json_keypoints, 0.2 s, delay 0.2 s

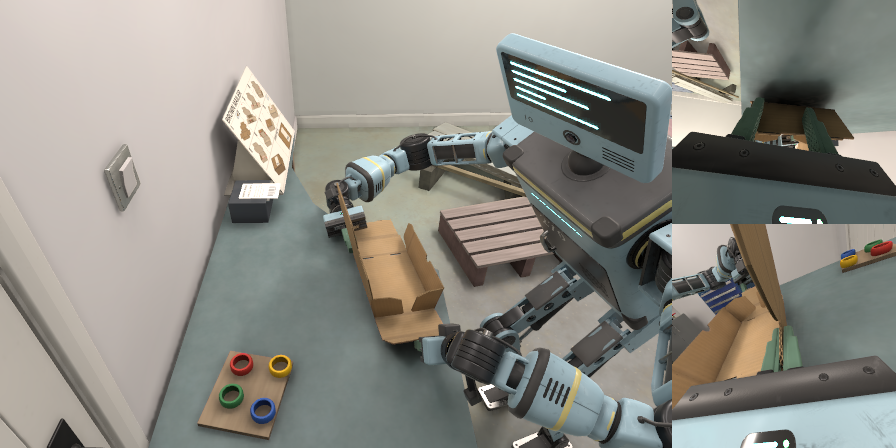R 594 -212 47, 14 99 -9, 97 -15 -17, 2. L 538 129 46, -4 -70 -72, 98 -16 10, 52. Base. Camera 906 652 864, -23 -74 -63, -95 31 -2
{"right": {"points": [577.8, -330.1, 58.6, 583.4, -210.1, 49.1, 605.0, -213.4, 45.3]}, "left": {"points": [543.4, 212.9, 132.3, 573.6, 123.3, 50.0, 502.5, 135.2, 42.9]}, "base": [0.0, 0.0, 0.000]}

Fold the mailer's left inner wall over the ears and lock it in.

{"right": {"points": [575.5, -322.8, 63.7, 584.0, -203.3, 51.1, 603.5, -206.7, 48.2]}, "left": {"points": [498.5, 174.8, 142.6, 569.0, 83.9, 70.4, 447.9, 104.9, 37.7]}, "base": [-0.1, 0.1, 0.000]}
